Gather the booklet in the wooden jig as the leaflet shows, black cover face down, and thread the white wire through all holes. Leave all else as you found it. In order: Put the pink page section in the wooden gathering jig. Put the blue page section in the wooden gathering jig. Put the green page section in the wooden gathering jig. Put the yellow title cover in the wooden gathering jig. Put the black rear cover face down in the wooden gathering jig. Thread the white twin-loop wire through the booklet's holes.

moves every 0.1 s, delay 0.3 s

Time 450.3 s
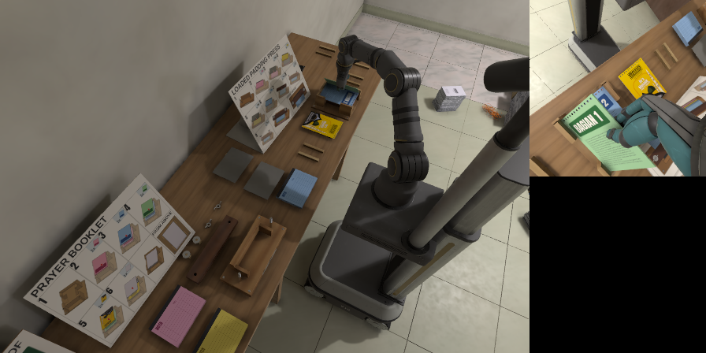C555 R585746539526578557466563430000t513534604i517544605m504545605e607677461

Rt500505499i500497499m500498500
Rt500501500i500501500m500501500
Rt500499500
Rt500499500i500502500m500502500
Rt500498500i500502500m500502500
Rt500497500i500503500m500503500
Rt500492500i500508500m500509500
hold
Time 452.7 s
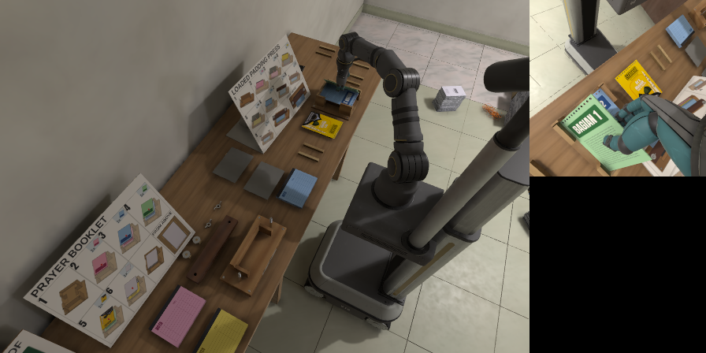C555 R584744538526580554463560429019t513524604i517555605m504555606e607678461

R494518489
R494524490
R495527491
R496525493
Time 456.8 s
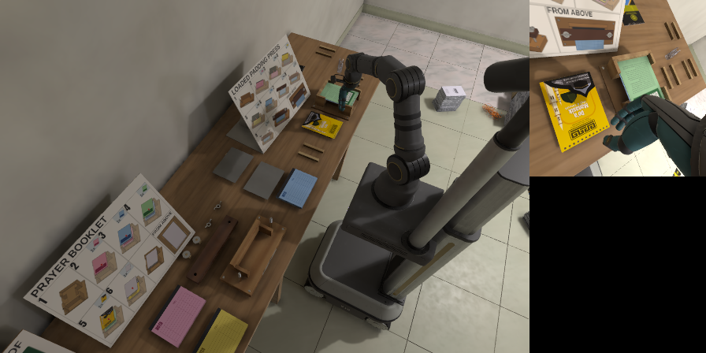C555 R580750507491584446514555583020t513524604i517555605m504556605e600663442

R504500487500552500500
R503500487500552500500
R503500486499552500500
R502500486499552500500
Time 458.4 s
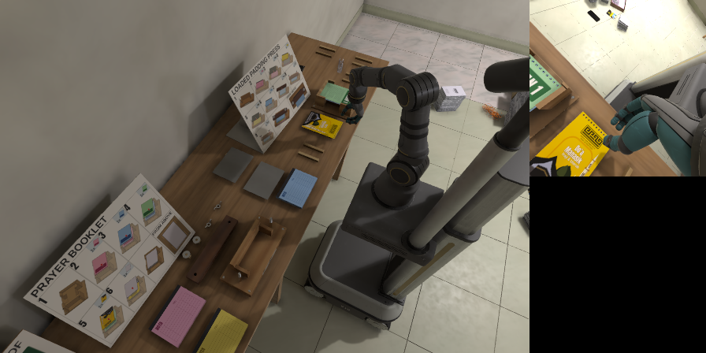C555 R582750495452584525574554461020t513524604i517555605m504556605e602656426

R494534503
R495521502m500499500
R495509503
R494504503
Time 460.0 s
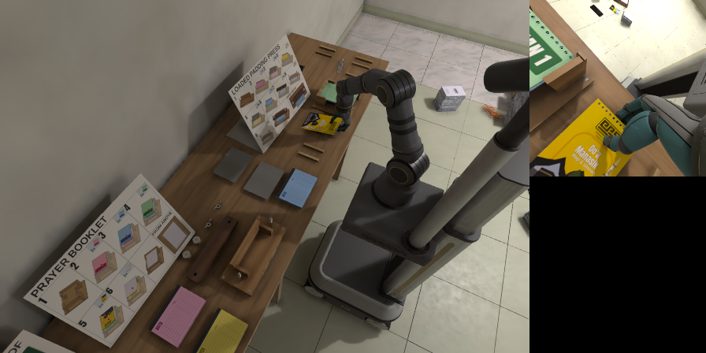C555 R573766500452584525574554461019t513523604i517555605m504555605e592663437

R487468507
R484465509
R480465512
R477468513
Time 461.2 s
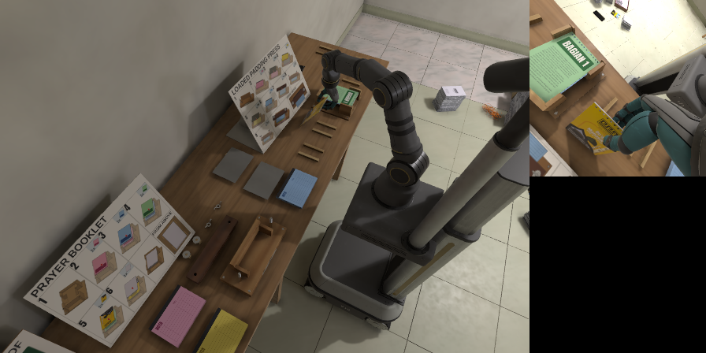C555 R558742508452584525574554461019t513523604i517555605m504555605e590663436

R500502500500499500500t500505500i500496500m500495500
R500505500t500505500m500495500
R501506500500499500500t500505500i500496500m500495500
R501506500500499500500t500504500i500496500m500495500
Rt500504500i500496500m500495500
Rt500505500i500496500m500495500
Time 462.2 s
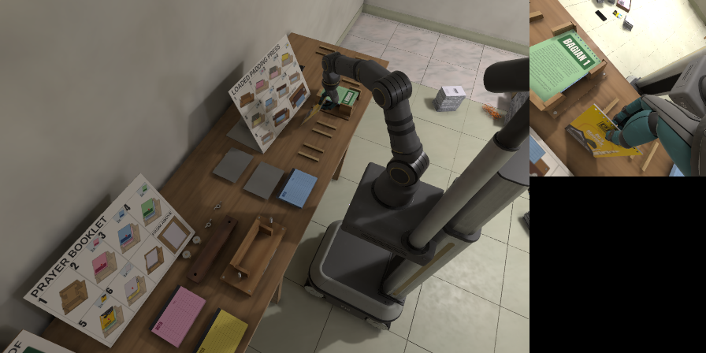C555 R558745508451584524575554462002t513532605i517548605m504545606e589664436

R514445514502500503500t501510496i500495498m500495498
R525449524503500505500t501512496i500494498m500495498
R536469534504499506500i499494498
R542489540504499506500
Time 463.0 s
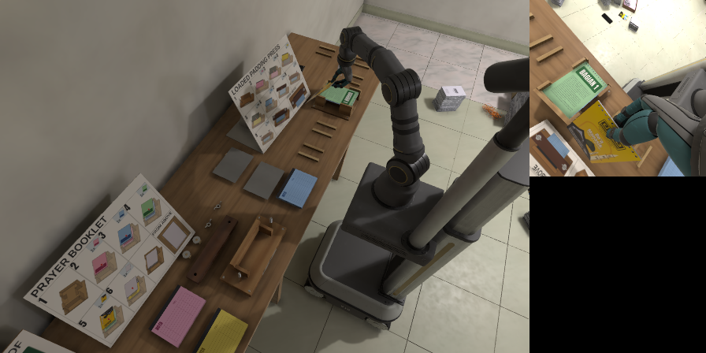C555 R570724519445579528571562465000t513535604i517545605m503543606e596662438

R529514528503500504500
R513507512
hold
hold
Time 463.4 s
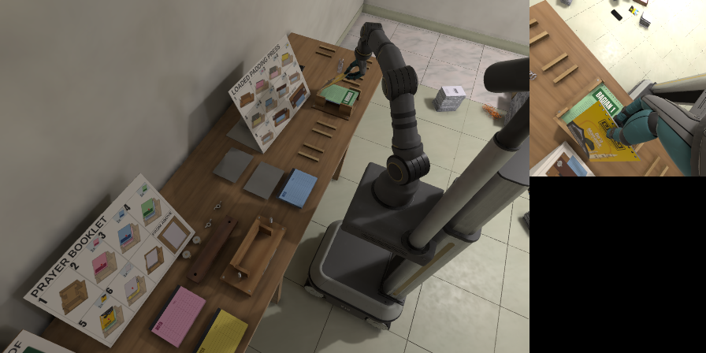C555 R584727534439573531566568469000t513535604i518545605m503543606e599668449

hold
hold
hold
hold
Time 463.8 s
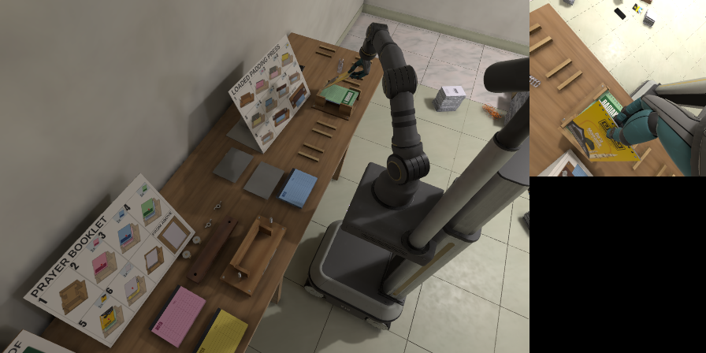C555 R590730539437571533564571470000t513535604i518545605m503543606e600669451

R499499500
hold
hold
R499500500
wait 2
R499503501503494498500
R498507502506488496500
R497511502506488496500
R496512502504493497500
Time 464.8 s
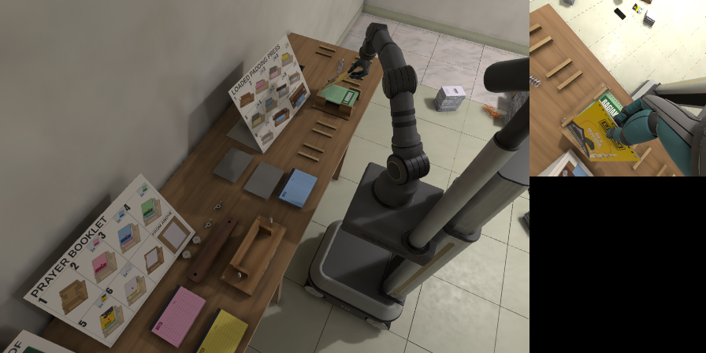C555 R589730539437571533564571470000t513535604i518545605m503543606e600669451

R497512502
R497511502t500510496
R498508501
hold
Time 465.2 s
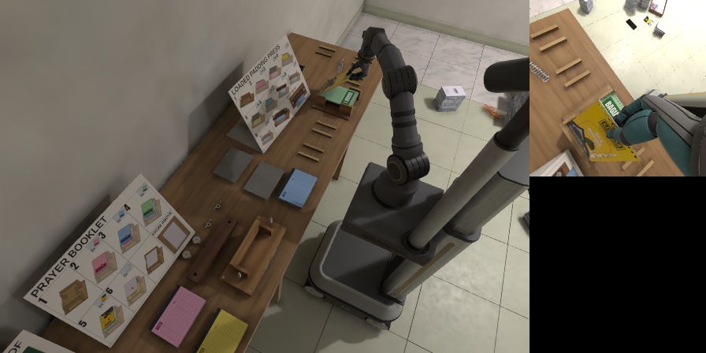C555 R588733540436571530569570482000t513535604i518546605m503543606e600669450

hold
hold
Rt500508497i500495498
Rt500503499i500498499m500499499
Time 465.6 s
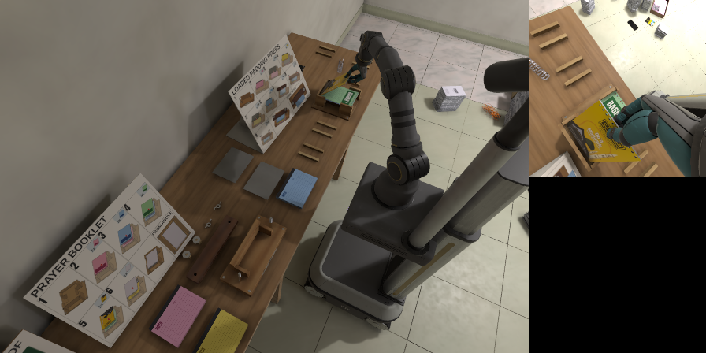C555 R588736540437571530570569483000t513535604i518545605m503543606e599669451

R499499500499501499500t500499500i500501500m500501500
R499498500498502499500t500499500i500502500m500502500
R499498500496505498500t500498500i500502500m500502500
R500497500493507496500t500498500i500502500m500503500
R500496501490510494500t500495500i500505500m500507500
R500495501489511494500t500492500i500508500m500509500
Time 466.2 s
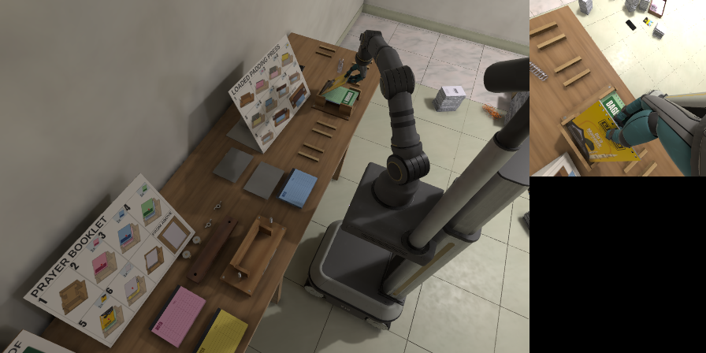C555 R587736540438572530571568481001t513533605i518547605m503545606e599670451

R502496499492508496500i500506501
R506499496
R511508493t500498500
R515519492
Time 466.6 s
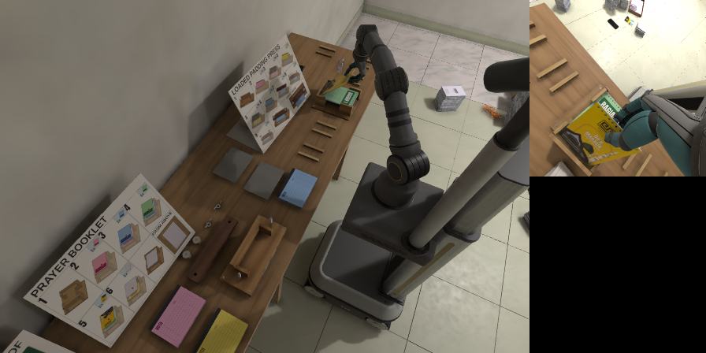C555 R588735540447580528571560464014t513527605i518554605m503553606e596674455

R516531491
R515537492
R511536493
R508532495
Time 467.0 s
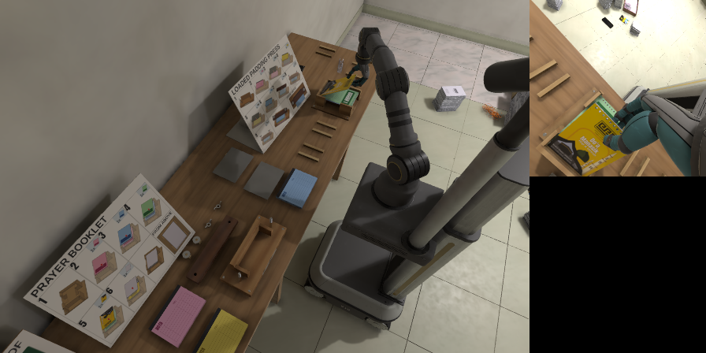C555 R592739538447581527571559462019t513524604i518555606m503555606e597674455

R506526496
R505520497
R505514497
R506510497
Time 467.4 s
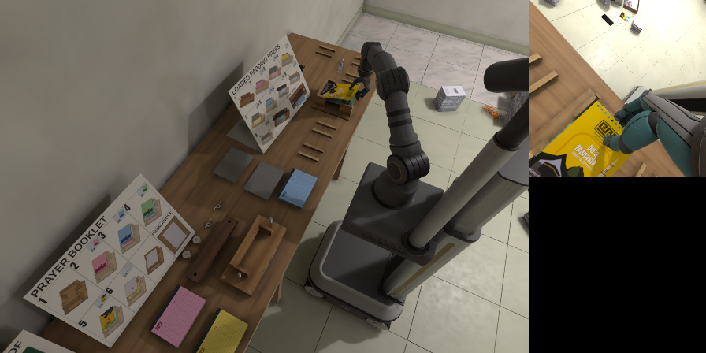C555 R596752535447581527571559462019t513524604i518555606m503555606e597674456

R507506497
R508502496500500499500
R511495494499501497500i500502500
R512487493498500495500
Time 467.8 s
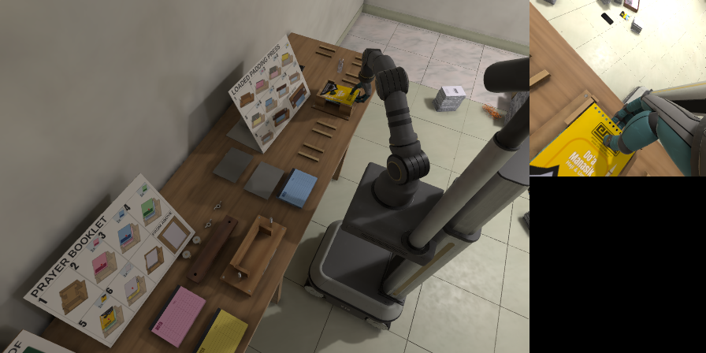C555 R599758534447581527571559462018t513524604i518554606m503555606e597675456

R512480493498500496500
R510477494
R506482496
hold
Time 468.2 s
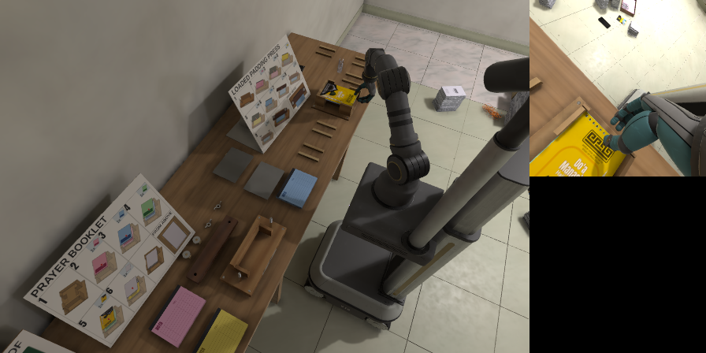C555 R603755532451583526574556461019t513524604i518555605m503555606e598674455

hold
hold
R485497497500485492500t500497500i500502500m500503500
R470494493500470485500t500492500i500507500m500508500
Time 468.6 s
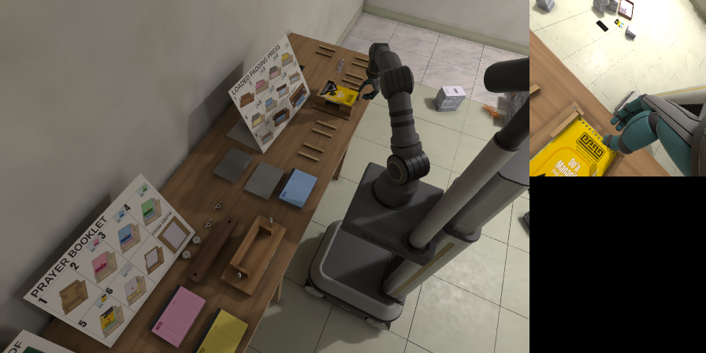C555 R605750531451584526574555461019t513524605i518556605m503555606e599671453

R458492490502460480500t500487500i500513500m500513500e481491481
R457492489505459480500t500486500i500513500m500513500
R457492488508459481500
R457492488510459483500t500495500
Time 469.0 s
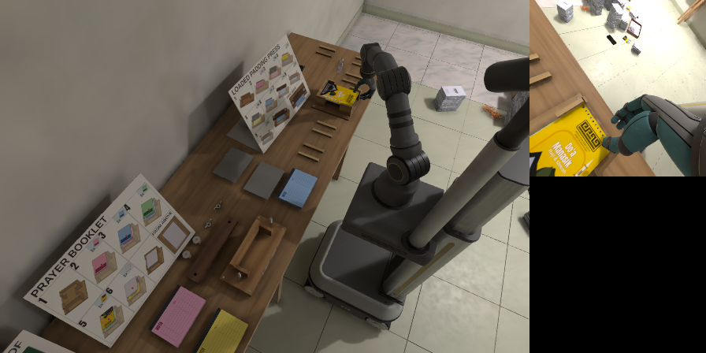C555 R599749529457589515587545480029t513519605i518560605m503560606e596670451

R458493488512459484500
R459493487514459486500
R459493486516459488500
R461493487516461491500
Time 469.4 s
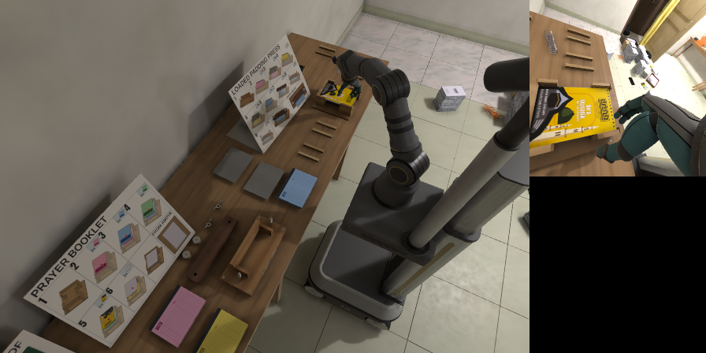C555 R583746524474596507592523533051t513508605i518571605m503571606e590666441

R474496491511473495500
R488499496
hold
hold
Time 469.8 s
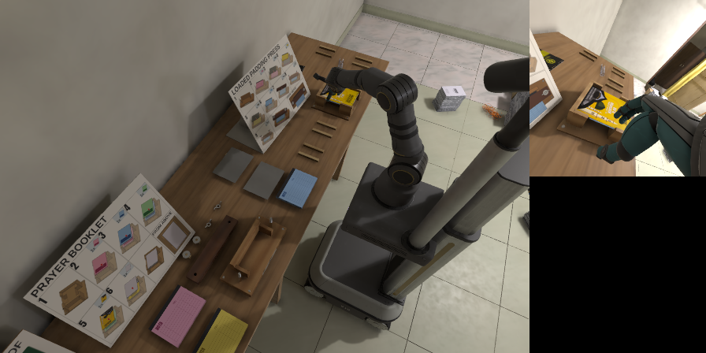C555 R569743519483597515564499577051t513507605i518571605m503571606e590660429

hold
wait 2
R500500501501500500500
hold
hold
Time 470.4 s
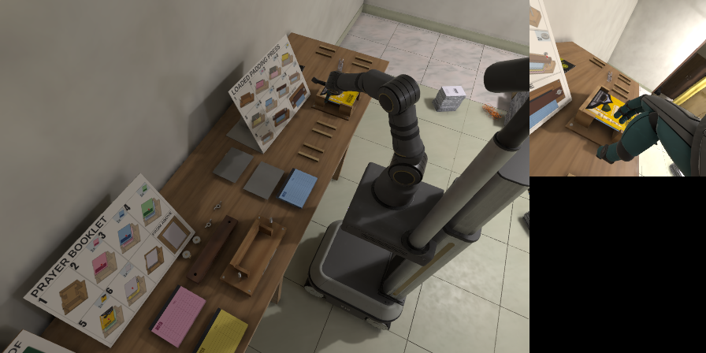C555 R568744519482597516560497580051t513507605i518571605m503571606e591660427

R501500500
hold
hold
hold
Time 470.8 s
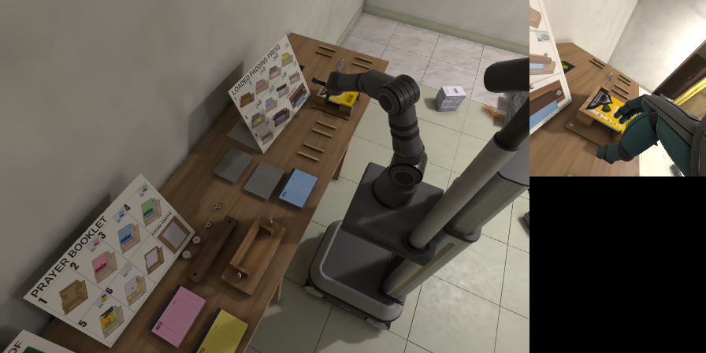C555 R568744519482597517560497580051t513507605i518571605m503571606e591660427

B500498500
B500494500
B499489501
B498482501
B498476502
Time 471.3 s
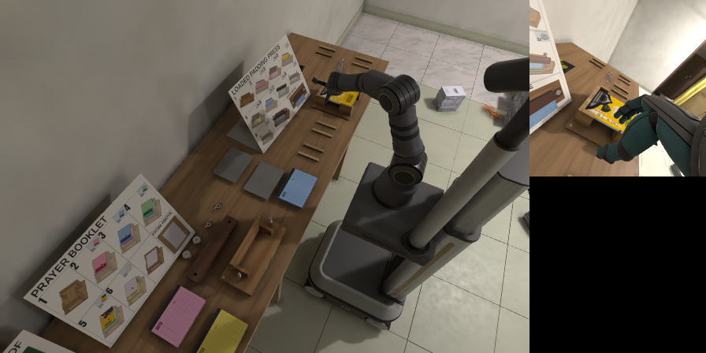C555 R568744519482597517560496580051t513507605i518571605m503571606e591659427

B498470502
B497464503
B497458503
B497453503
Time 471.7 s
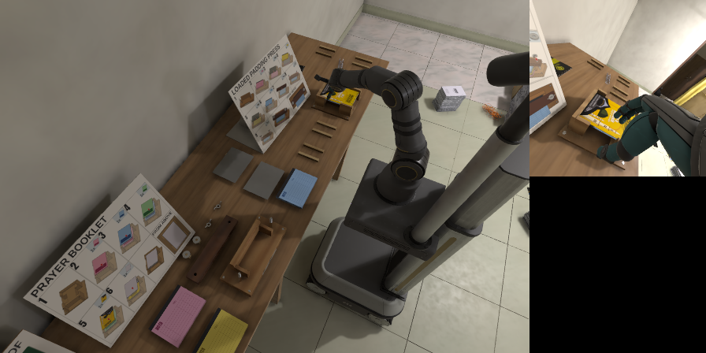C555 R571743524482597517559496580051t513507605i518571605m503571606e595659433

B496449503
B495444504
B495440504
B496436504
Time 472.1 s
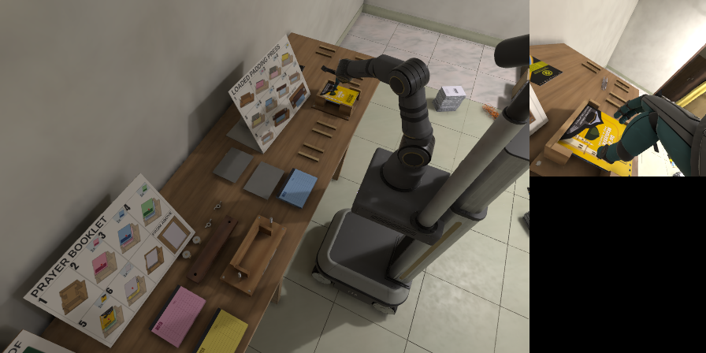C555 R579744539482597517559496581051t513507605i518571605m503571606e603659447

B496433505
B495430505
B494428505
B494426505
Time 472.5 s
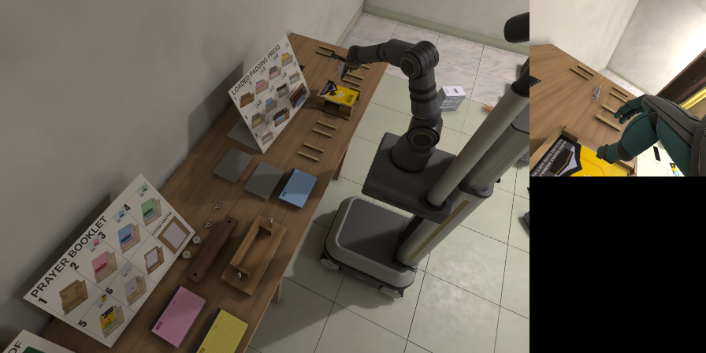C555 R590744556482597517558496581051t513507605i518571605m503571606e616659468

B495425505
B495425505
B495424505
B494425505
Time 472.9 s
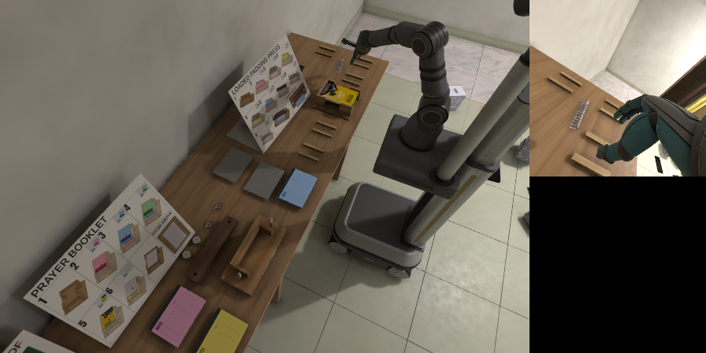C555 R603744581482597517557496582051t513507605i518571605m503571606e631659494

B494426505
B495427505
B495429505
B495431505
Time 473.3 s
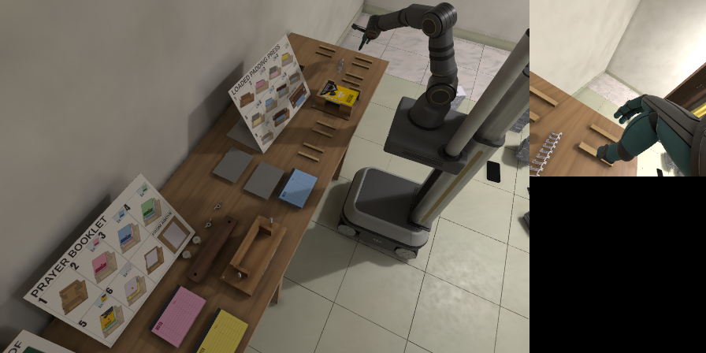C555 R619744612482597516555497583051t513507605i518571605m503571606e647659521

B495434505
B495438505
B496442504
B496447503
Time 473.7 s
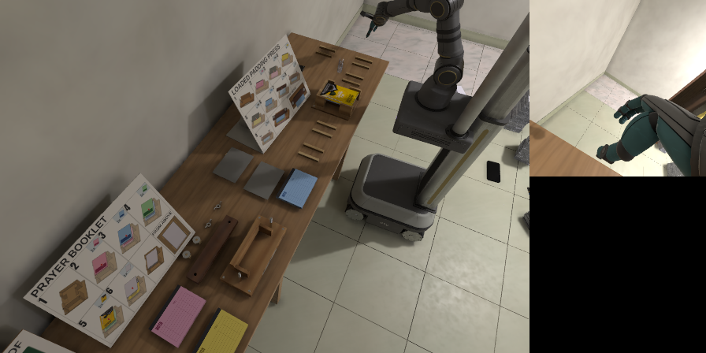C555 R630744634481597516554497584051t513507605i518571605m503571606e661659547

B496451503
B497456503
B497461503
B498467503
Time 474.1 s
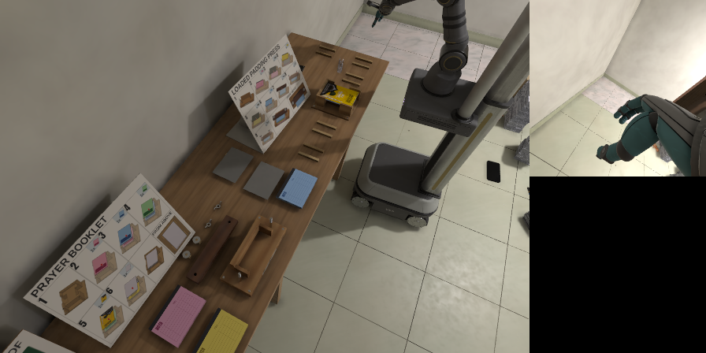C555 R642744659481597516553497585051t513507605i518571605m503571606e672659569

B498473502
B498479501
B499485501
B500492501
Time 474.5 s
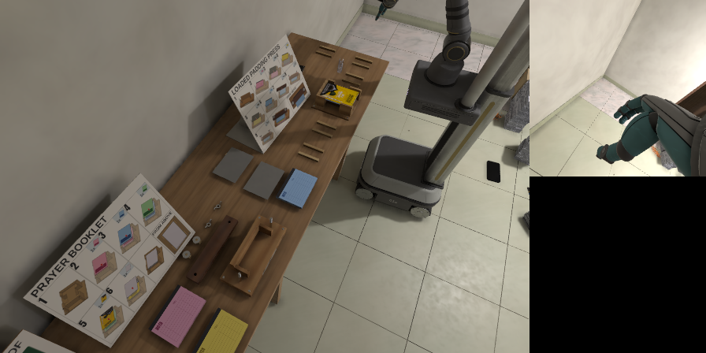C555 R649744673481597516552497585051t513507605i518571605m503571606e680659583

B500497501
R499499499 B500497505
B500493511
B501488518
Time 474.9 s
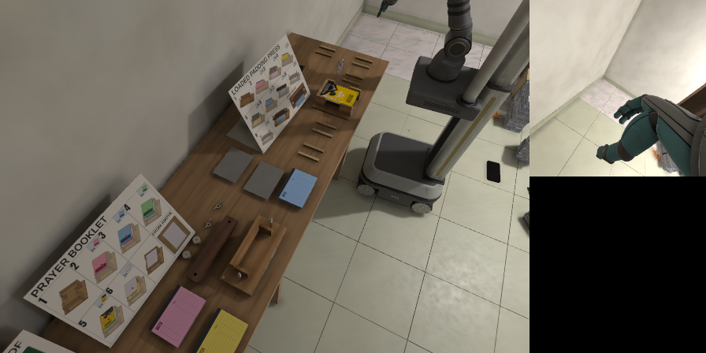C555 R652744679481597516552497585051t513507605i518571605m503571606e683659589

B502484525
B503480532
B504476538
B504472545
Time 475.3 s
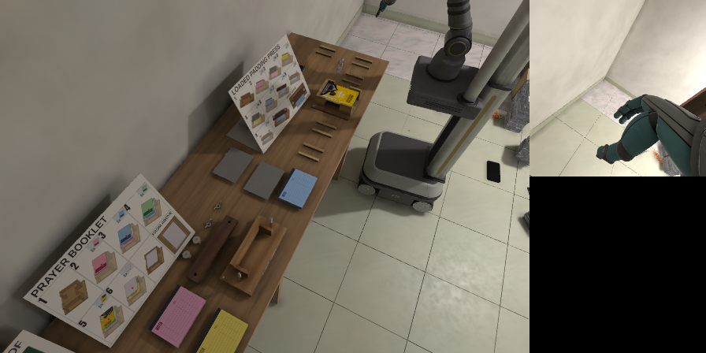C555 R649743679480597515549496587051t513507605i518571605m503571606e683659591

B504469551
B505466556
B506462561
B507459566
